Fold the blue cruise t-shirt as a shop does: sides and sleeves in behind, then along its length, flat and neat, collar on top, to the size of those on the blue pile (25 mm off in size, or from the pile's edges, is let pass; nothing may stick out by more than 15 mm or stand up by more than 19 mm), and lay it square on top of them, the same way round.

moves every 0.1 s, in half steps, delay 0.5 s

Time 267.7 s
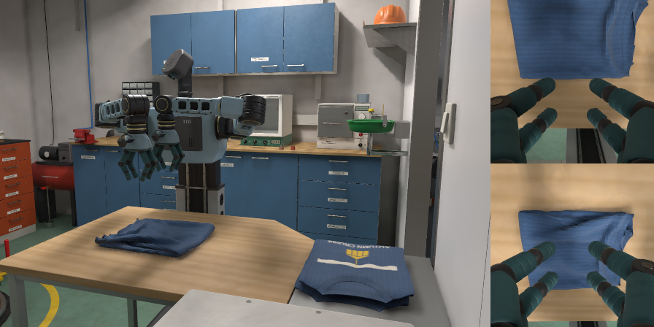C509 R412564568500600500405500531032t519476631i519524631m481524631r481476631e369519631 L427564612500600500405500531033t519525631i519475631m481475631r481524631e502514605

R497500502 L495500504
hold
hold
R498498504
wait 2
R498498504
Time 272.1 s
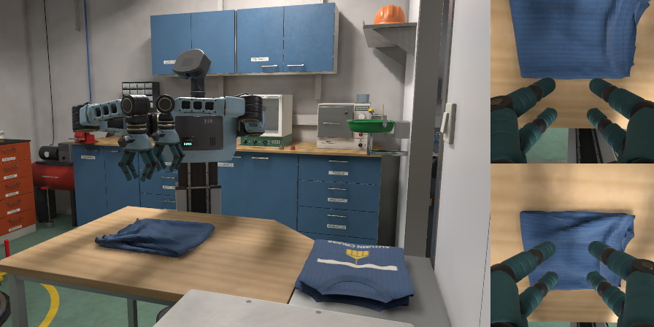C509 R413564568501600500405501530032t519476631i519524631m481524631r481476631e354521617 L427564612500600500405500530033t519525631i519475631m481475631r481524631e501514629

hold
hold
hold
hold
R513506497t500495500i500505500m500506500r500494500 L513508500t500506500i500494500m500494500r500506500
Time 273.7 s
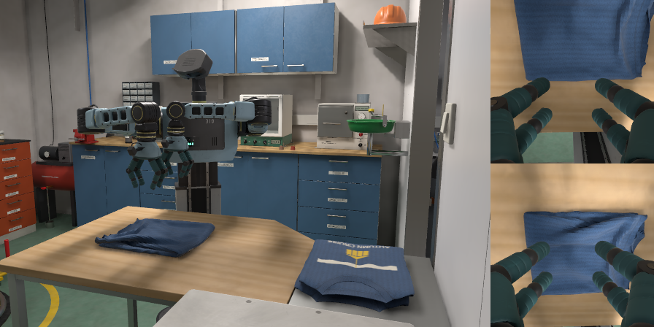C509 R420571566498600501405497531045t519470631i519531631m481530631r481470631e362523612 L435570611497600500405497531044t519530631i519470631m481470631r481530631e511517631

R556560494501500504500 L560560499501498504500
R552562495499500506500 L556562500502500506500
R546564494499500506500 L551566500502500506500
R542566495499500506500 L546566500502500506500
R536564497 L540566502
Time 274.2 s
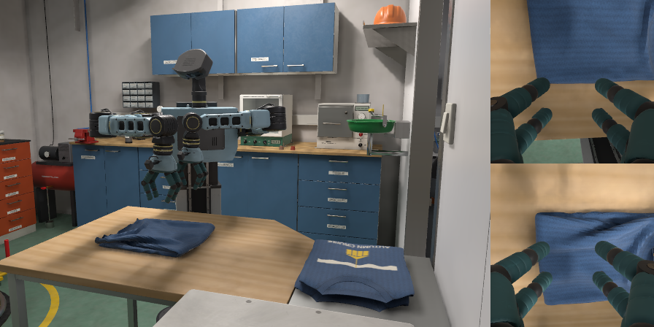C509 R432581563494600502405493531045t519470631i519531631m481531631r481470631e374527607 L448580609494600502405493531045t519530631i519470631m481470631r481530631e524523633

R529564498500500503500 L534564501501500504500
R522560498500500503500 L525562503
R516558500 L518558501
R511552501500500503500 L511554501501500502500
R507544502 L508546501
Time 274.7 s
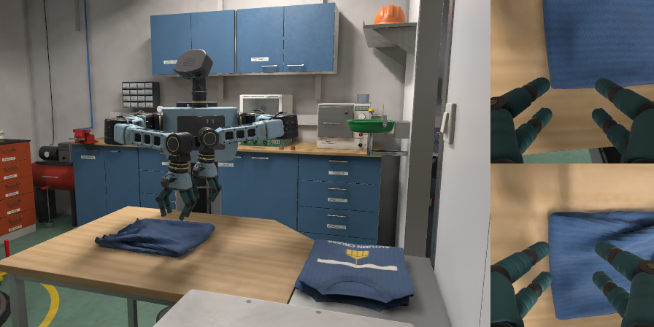C509 R443594561490599504405489531045t519470631i519531631m481531631r481470631e387532605 L459594608490599503406489531045t519530631i519470631m481470631r481530631e535530636

R501530502 L504530502
hold
L500504503498500501500
hold
hold
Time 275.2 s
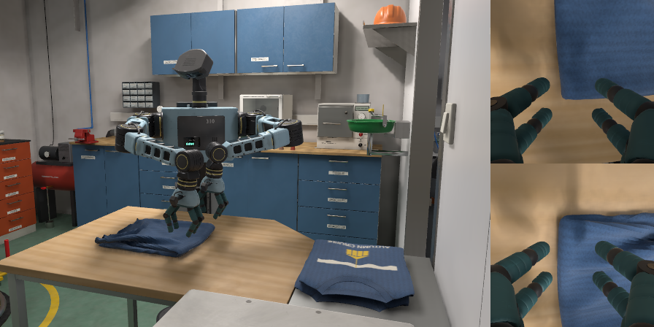C509 R448606560487599504406487531045t519470631i519531631m481531631r481470631e396538606 L464606608487599504406487531045t519530631i519470631m481470631r481530631e539537638

hold
R500506503 L500506500
R500512503 L500512500
R502522503 L498522501
R502526503 L498528501
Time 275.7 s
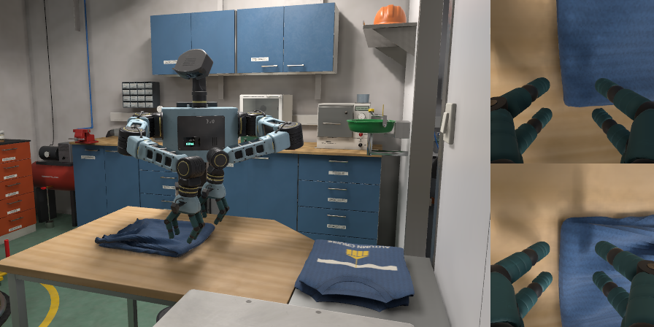C509 R448610560487599504406486531045t519470631i519531631m481531631r481470631e397540606 L465610608487599504406486531045t519530631i519470631m481470631r481530631e539539639

R502532503 L498532501
R502532503 L500534500
R502534503 L500534500
R502532503 L500532500
R501528502 L497528500
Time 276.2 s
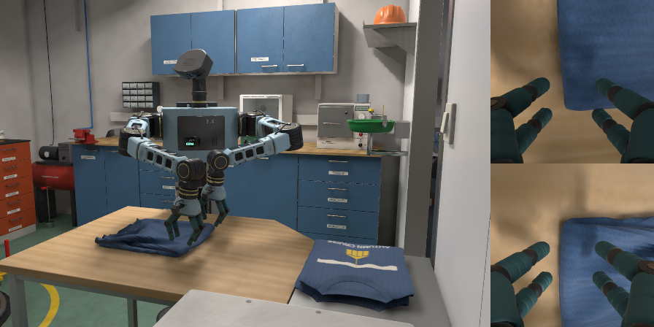C509 R448613560487599504406486531045t519470631i519531631m481531631r481470631e398541606 L465613608487599504406486531045t519530631i519470631m481470631r481530631e539540639

R501524502 L498524501
hold
L501508502
hold
hold
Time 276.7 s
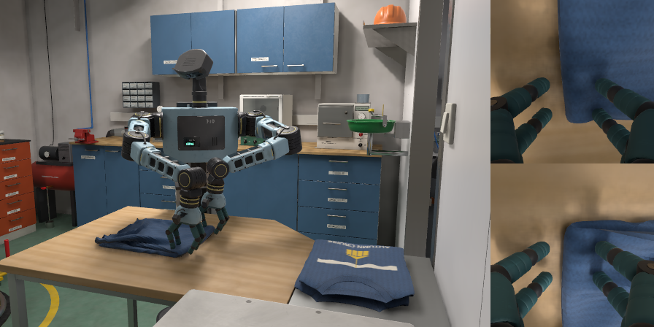C509 R449620560487599504406486531045t519470631i519531631m481531631r481470631e400545607 L465620607487599504406486531045t519530631i519470631m481470631r481530631e538543638

hold
R497502502501500502500t500505500i500495500m500495500r500505500 L498502501501500502500t500496500i500505500m500505500r500495500
R495502504501500504500 L494502502501500504500
R492502503502500506500t500505500i500495500m500495500r500505500 L492502503502500506500t500495500i500505500r500495500
R492500503502500506500t500506500i500495500m500495500r500505500 L492502503t500495500i500505500m500505500r500495500
R492502503502500506500t500506500i500494500m500494500r500505500 L492502503502500506500t500496500i500505500m500505500r500495500
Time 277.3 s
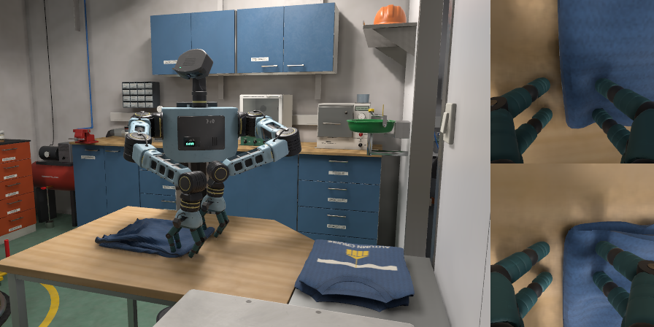C509 R449622560487599504406486531045t519470631i519531631m481531631r481470631e402546608 L465622607486599504406486531044t519530631i519470631m481470631r481530631e537544638

R494502505502500506500t500506500i500494500m500494500r500505500 L492502503502500506500t500496500i500505500m500505500r500495500
R491502505501500507500t500506500i500494500m500494500r500505500 L492502503502500509500t500496500i500505500m500505500r500495500
R491500505502500509500t500506500i500494500m500494500r500505500 L492502503502500509500t500496500i500505500m500505500r500495500
R491500505502500509500t500506500i500494500m500494500r500505500 L492500503502500509500t500496500i500505500m500505500r500495500
R492500503503500508500t500506500i500494500m500494500r500505500 L492500503503498508500t500495500i500505500m500505500r500495500
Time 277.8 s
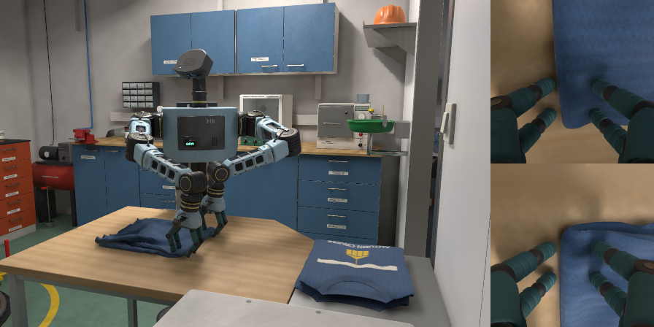C509 R448622560484599505406483530033t519477631i519526631m481526631r481475631e403546608 L463622608484599505406483531033t519525631i519476631m481476631r481525631e537545639

R491500505t500506500i500493500m500493500r500505500 L492500503t500495500i500505500m500505500r500495500
R491500505t500506499i500493499m500493499r500505500 L492500503t500495500i500505500m500505500r500494500
R491500505t500507499i500493499m500492499r500505500 L492500503500500500500t500495500i500505500m500505500r500494500
R492500503t500507499i500493499m500492499r500506500 L492500503t500495500i500506500m500506500r500494500
Ri500493499m500493499r500506499 Lt500494499m500507499r500493499
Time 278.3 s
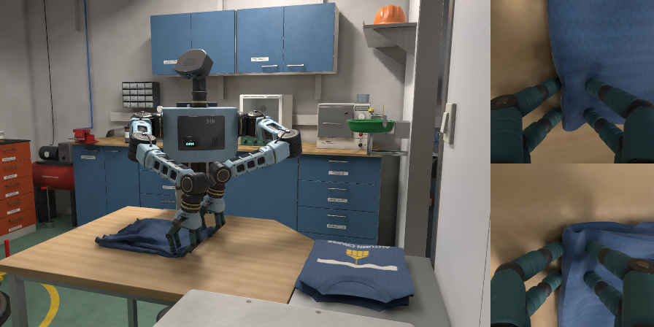C509 R446622561478597507407477530018t519486632i519520632m481520632r481482631e405547608 L462622608478597507408477531022t519520631i519482631m481482631r481520631e538546639

Rt500501499i500498499m500493499r500507499 Lt500494499i500507499m500507499r500493499
Ri500498499m500497499r500507499 Lt500494499i500508499m500508499r500493499
Rr500507499 Lt500499500i500503499m500505499r500498499
Rr500505499 Lt500492497i500514494m500513494r500487495
Rt500508497i500488496m500486495r500511495 Lt500486493i500523488m500523488r500477489
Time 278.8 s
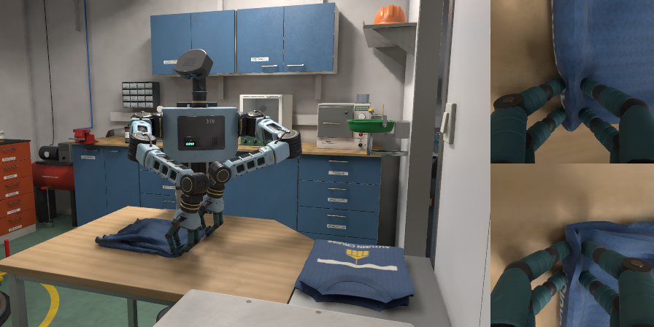C509 R445622561477597508408476530008t519492632i519516632m481514632r481487632e405546608 L461622608477597507408476530013t519515632i519486632m481486632r481515632e538547639

Rt500514493i500479490m500476489r500520489 Lt500481490i500530483m500529483r500471484
Rt500518491i500472486m500470484r500527484 Lt500483492i500526486r500473485
Rt500517491m500473485 Li500526486m500527485
Ri500475487
hold
Lt500484492
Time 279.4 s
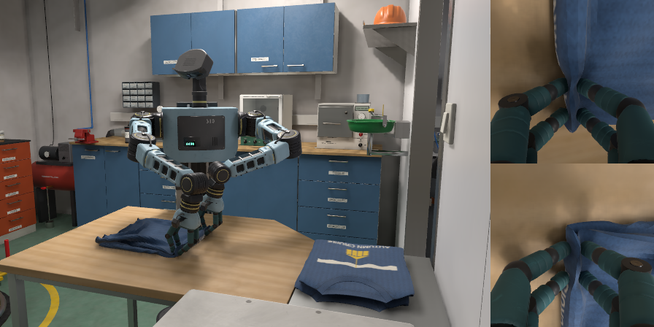C509 R445622561477597508408476530006t519492631i519514631m481512632r481490632e405546608 L461622608477597507408476530004t518510630i519490631m481490631r481511631e538547639

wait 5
R497488502499500498500 L498490504
R500476503498500497500 L498478504500500497500
R500462503 L500464503499500496500m500526485
R500452503498500494500 L500454503498500494500e499468493
R501444502498500494500 L500446503498500494500
R500438503499500493500 L501440502497500492500
R500436503498500491500 L500436503498500491500
R498434501498500491500 L501434502498500491500
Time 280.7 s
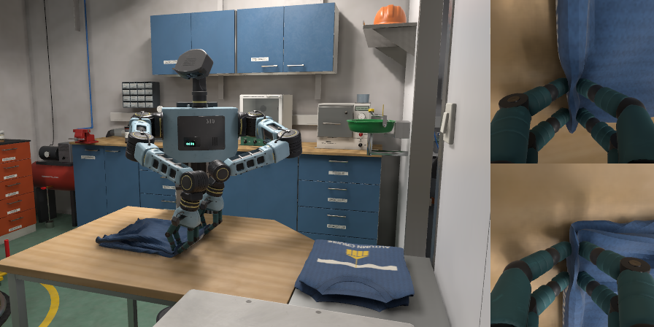C509 R445620561478597507408477530004t519493631i519512631m481511631r481491631e404546608 L461620608477597508408476530003t518510630i519491631m481491631r481511631e538546639

R498432501498500491500 L500432503498500491500
R500432503498500491500 L498432501498500491500
R500434503498500491500 L500434503497500490500
R500438503497500490500 L500438503497500490500
R497440502497500490500 L498442504497502490500
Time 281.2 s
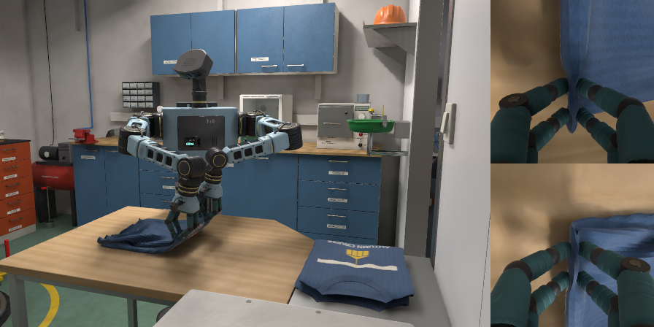C509 R446608561482598506406481530004t519493631i519512631m481511631r481491631e397540606 L461608608482598505407481530003t518510630i519491631m481491631r481511631e538539638

R497446502 L497446502498500491500
R498450504498500494500 L498452501499500493500
R498460504498500494500 L500458503498500494500
R500472503 L500472503499500496500
hold
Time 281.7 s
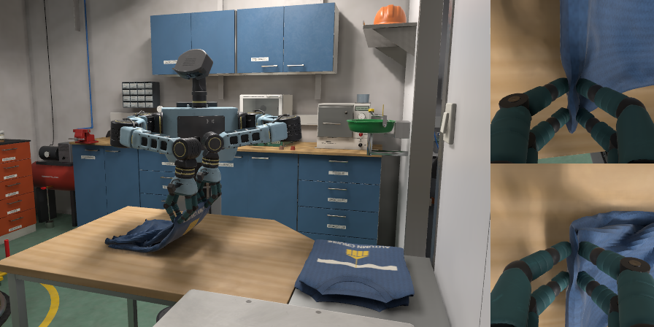C509 R446595561489599503405488530004t519493631i519512631m481510631r481491631e391534605 L461595608488599503406488530003t518510630i519491631m481491631r481510631e537532637

hold
hold
L501500502
hold
hold
